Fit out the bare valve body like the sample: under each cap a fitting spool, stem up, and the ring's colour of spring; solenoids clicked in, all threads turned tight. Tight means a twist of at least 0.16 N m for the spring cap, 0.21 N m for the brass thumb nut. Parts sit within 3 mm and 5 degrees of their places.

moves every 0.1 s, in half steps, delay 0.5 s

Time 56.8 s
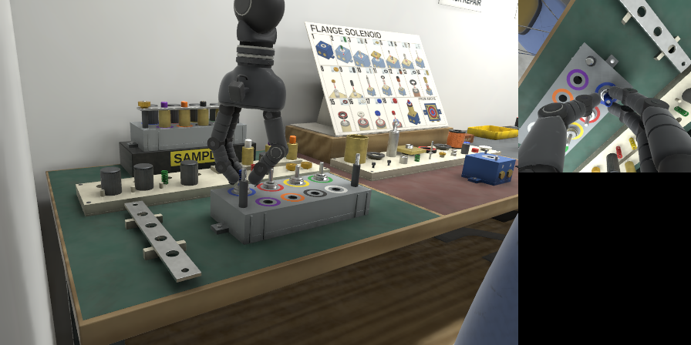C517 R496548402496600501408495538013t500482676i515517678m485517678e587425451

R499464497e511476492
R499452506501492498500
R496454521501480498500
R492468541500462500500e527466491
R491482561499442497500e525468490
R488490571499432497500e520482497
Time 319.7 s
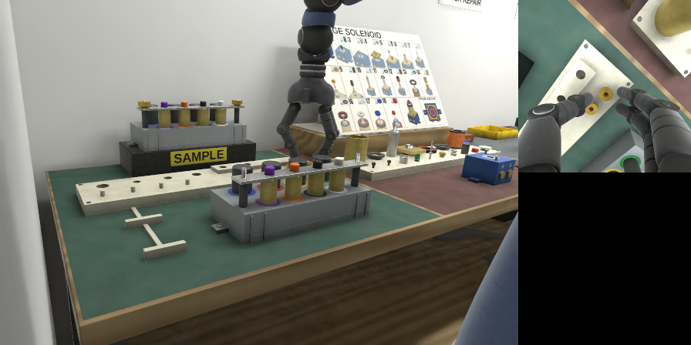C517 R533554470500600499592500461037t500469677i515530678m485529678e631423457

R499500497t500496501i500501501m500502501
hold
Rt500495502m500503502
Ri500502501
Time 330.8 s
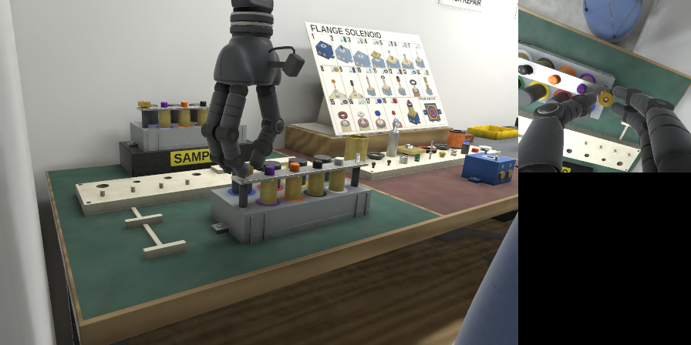C517 R495538385499600499438498421025t500475677i515523678m485523678e580414444

R497498496502410501500
R498498495502408501500
R498498495500406500500i500501500e497482487
R497498496500406500500
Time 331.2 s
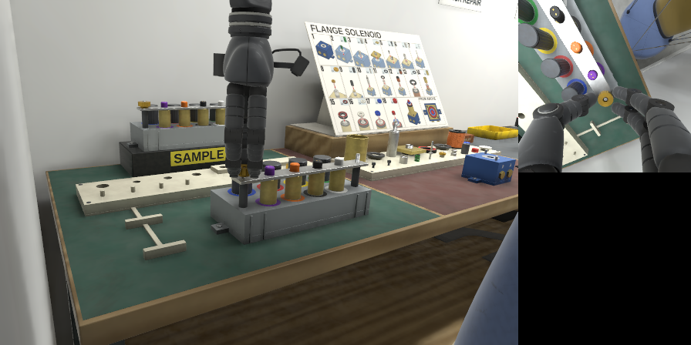C517 R495538386499600499505499400025t500475677i515523678m485523678e579410441

R497498496502406501500e500480487
R498498495500406500500
R498496495500406500500e501480485
R500498496500406500500
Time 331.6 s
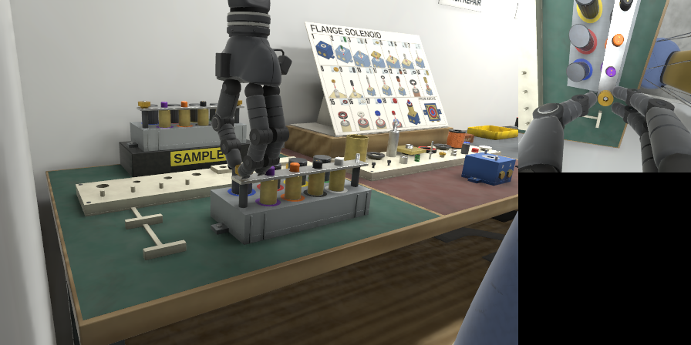C517 R494538385500600499568500427025t500475677i515523678m485523678e579408439

R502498496500406500500e500480487
R500498496499406502500
R500500496500406500500e500480487
R502500496500406500500
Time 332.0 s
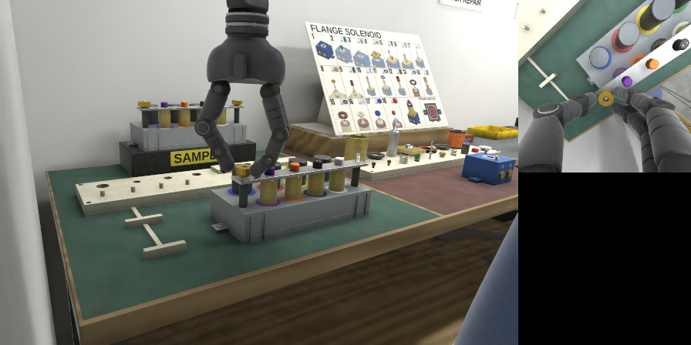C517 R494538385500600499600500491026t500475677i515524678m485523678e578403436

R500496496502406501500e500478482
R502498496500406500500
R502498496500406500500e500480482
R502500496500406500500
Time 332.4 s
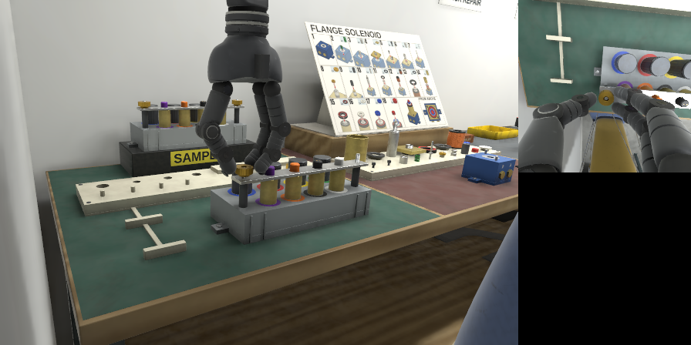C517 R494538385500600499580501560026t500475677i515524678m485523678e578398432

R504500497500408500500
R501500498500416500500e498484486
R500502500500432500500
R499502497500462500500
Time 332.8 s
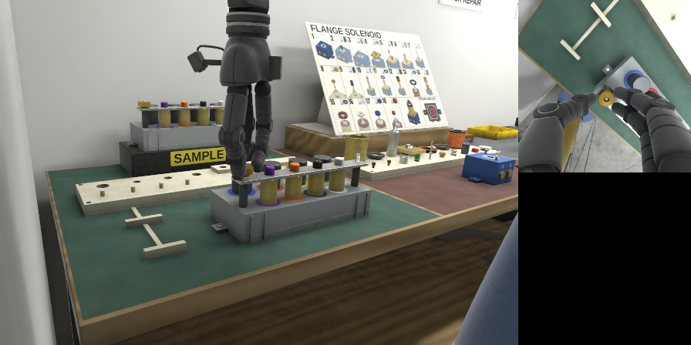C517 R494538384500600499520500598026t500475677i515524678m485523678e577393427

R499500497500488500500
hold
hold
R499498497500502500500t500506500i500495500m500495500
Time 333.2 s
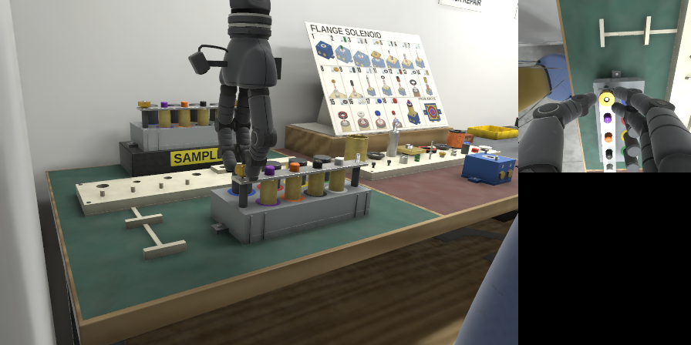C517 R495538384500600500453500588026t500475677i515524678m485523678e577389423

hold
R499498497500504500500i500495500m500495500
R499498497500506500500t500501500i500495500m500500499
R499498497500508500500t500503499i500499500m500497499
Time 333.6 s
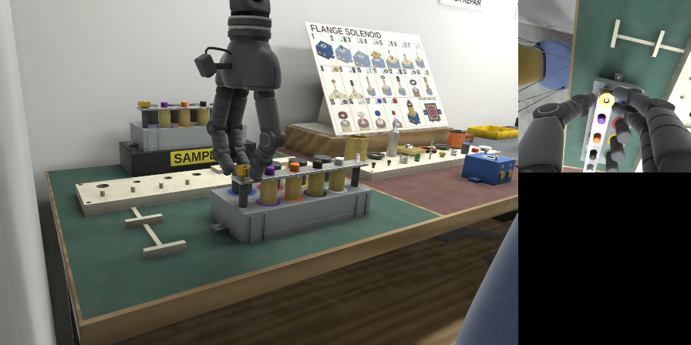C517 R495539384500600499438500579026t500475677i515524678m485523678e576388422

R499498497500510500500t500508497i500496498m500494498
R500498496500520500500t500510496i500495498m500492498
R499498497500532500500i500494498e500506504
R497498496500558500500
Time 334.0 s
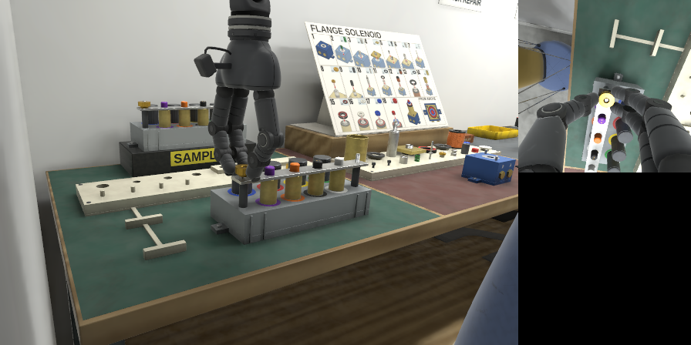C517 R495539384500600499440501580018t500479677i515520678m485520679e576388422

R497496496500584500500t500509497i500494498
R496496498500594500500t500510497i500493498m500493498
R496498498501596498500t500511496i500492497m500492497e498522517
R497498496501596498500t500512495m500492497
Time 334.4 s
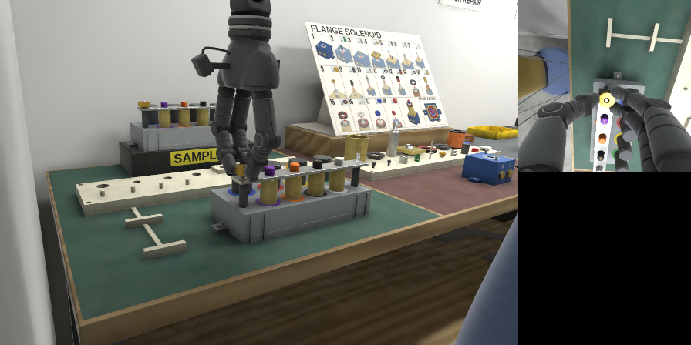C517 R495539384500600499451501587015t500481676i515519678m485519678e577389423

R496496498502598501500
R498496499500598500500i500492497e502524521
R498496499500596500500
R498496499500596500500
